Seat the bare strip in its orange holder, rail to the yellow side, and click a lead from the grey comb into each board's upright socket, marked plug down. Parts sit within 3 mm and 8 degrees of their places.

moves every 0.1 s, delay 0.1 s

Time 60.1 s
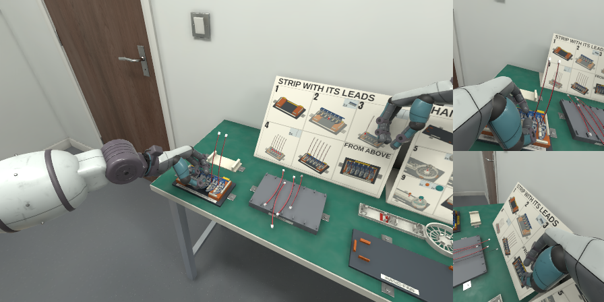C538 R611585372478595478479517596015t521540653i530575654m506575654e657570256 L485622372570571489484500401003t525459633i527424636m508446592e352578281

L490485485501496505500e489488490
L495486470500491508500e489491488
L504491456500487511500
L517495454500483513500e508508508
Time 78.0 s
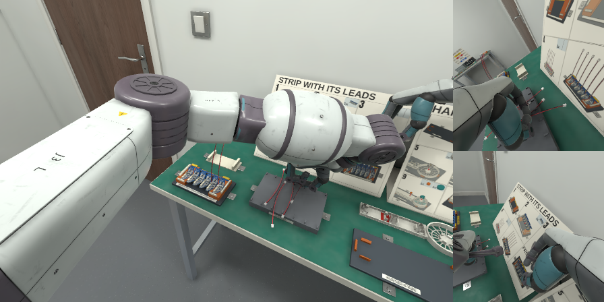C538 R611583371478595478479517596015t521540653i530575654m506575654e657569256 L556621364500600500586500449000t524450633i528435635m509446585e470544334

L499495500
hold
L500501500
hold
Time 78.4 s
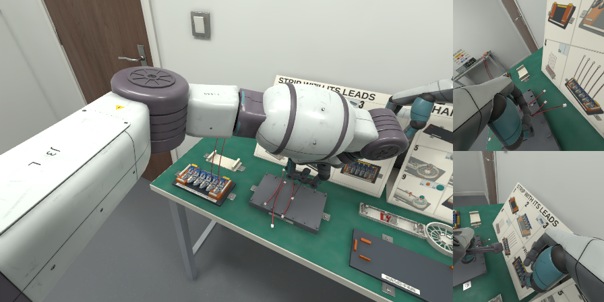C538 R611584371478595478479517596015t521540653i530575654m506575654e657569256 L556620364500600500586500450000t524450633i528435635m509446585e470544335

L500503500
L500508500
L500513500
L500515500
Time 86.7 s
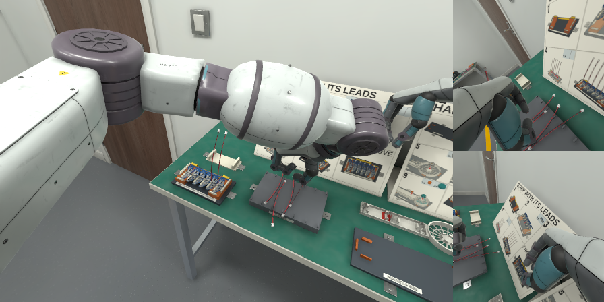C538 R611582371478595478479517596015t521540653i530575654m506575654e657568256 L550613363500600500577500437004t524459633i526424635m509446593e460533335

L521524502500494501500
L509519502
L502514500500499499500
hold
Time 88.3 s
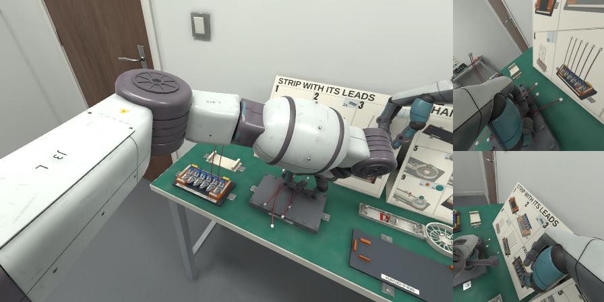C538 R611584372478595478479517596015t521540653i530575654m506575654e657569257 L557630364500600500580500441003t524459633i527425634m509446593e470545335

hold
hold
Lt500497500i500500501
Lt500495500i500504501
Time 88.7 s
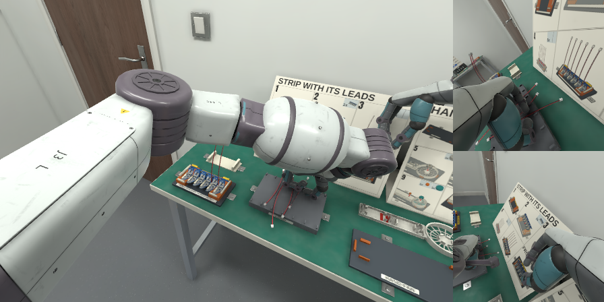C538 R611584372478595478479517596015t521540653i530575654m506575654e657569257 L557630364500600500580500441003t524459633i527425635m509446593e470545335

Lt500495500
Lt500496500i500504501
Lt500497500i500504501
Lt500497500i500504501
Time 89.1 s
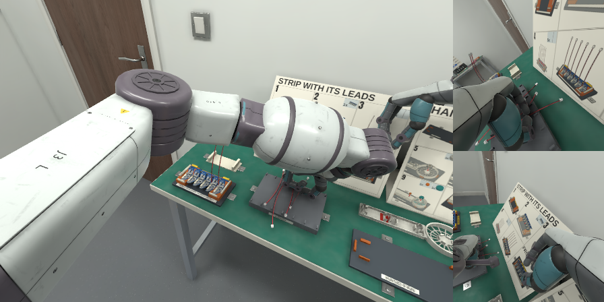C538 R611584372478595478479517596015t521540653i530575654m506575654e657569256 L557630364500600500581500441000t524453633i527430635m509446593e470545335

Lt500497500i500504500
Lt500496500i500503500
Lt500500499i500501500
L500498499t501497498i501503499m500500498e500496501
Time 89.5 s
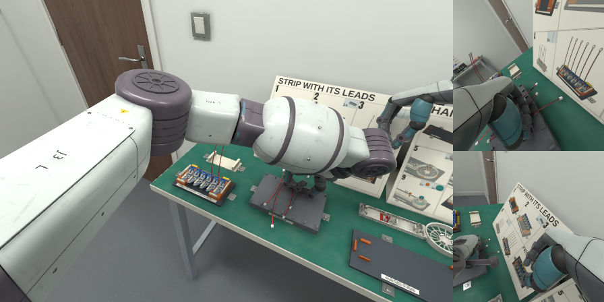C538 R611584372478595478479517596015t521540653i530575654m506575654e657569256 L557630364500600500581500441000t524450633i528434635m509446593e470545335

L500494499m500500496e500493501
L500491500
L500488501m500500496
L500488500t500497499i500503499m500500496
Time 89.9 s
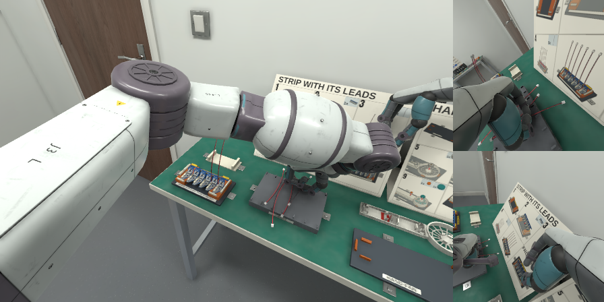C538 R611583371478595478479517596015t521540653i530575654m506575654e657569256 L557626364500600500580500441000t525450633i528435635m509446589e470542334

L500486500t500496498i500504498m500500496
L500486500t500495498m500500496
L500488500i501505497m500500496
L500493500m500500496
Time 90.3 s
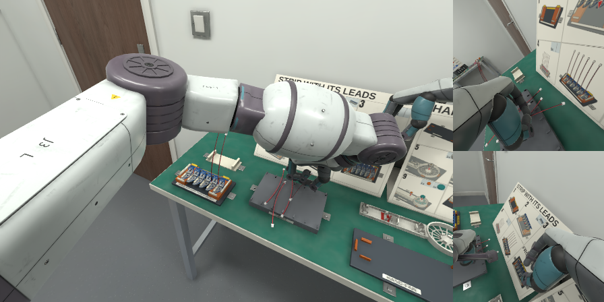C538 R611583371478595478479517596015t521540653i530575654m506575654e657569256 L557620364500600500580500441000t524450633i528435635m509446583e469539335

Lt501494497
Lm500499497
hold
L499499500
L495490499503501498500e490489501
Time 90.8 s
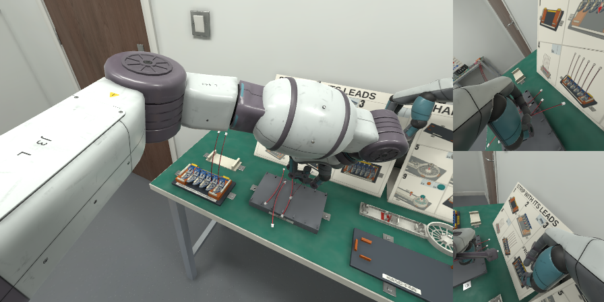C538 R611583371478595478479517596015t521540653i530575654m506575654e657569256 L557619364500600500580500441000t524450633i528435635m509445579e469538335

L487480497506502495500
L469475494510504491500
L452478491513506487500e427483504
L441483490516507484500e411486500
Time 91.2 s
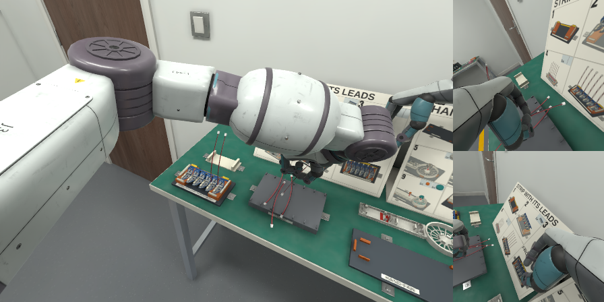C538 R611584372478595478479517596015t521540653i530575654m506575654e657569256 L545611363512598514577499436000t524450633i528435635m509445579e449532337

Re500502501 L439487489517508482500e407490492
L442491489516509482500e408493485
L446489491515509481500e412494477
L449495489513508482500e412509472
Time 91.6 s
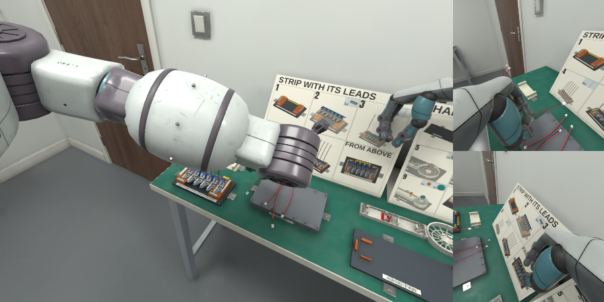C538 R611584371478595478479517596015t521540653i530575654m506575654e657569256 L522605359541585533567497426000t524450633i528435635m509445579e410528331

Re500500500 L452494492513508482500e415516466
L454495495512508482500e417520458
L455497500511507482500e419525451
L456493505511507482500e424522444
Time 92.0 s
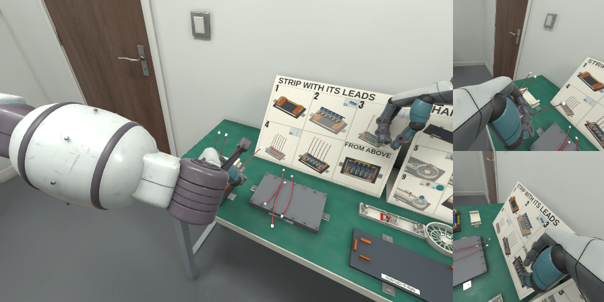C538 R611584372478595478479517596015t521540653i530575654m506575654e657569256 L504601357564565541557495418000t524450633i528435635m509445579e376536314

L461498509510506483500e438523447
L472498518508505486500
L482501525506505488500
L487501527506505489500e479530473
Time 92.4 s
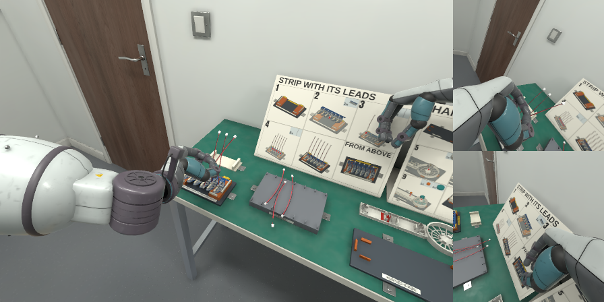C538 R611583371478595478479517596015t521540653i530575654m506575654e657569257 L492598363579545541549493413000t524450633i528435635m509445579e356543296

L488503527505504490500e482541474
L489506527505503491500e489544479
L492508528505502491500e494543484
L494511524504502492500e499543486
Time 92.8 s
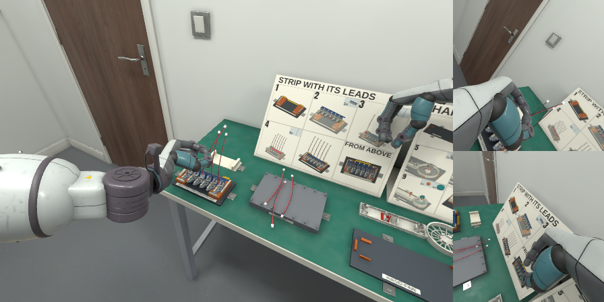C538 R611583371478595478479517596015t521540653i530575654m506575654e657569257 L488599374586531539543494410000t524450633i528435635m509445579e351559287

L497514517503501494500e501542487
L498513509502500496500e502532490
L499508504501499497500
L499503502
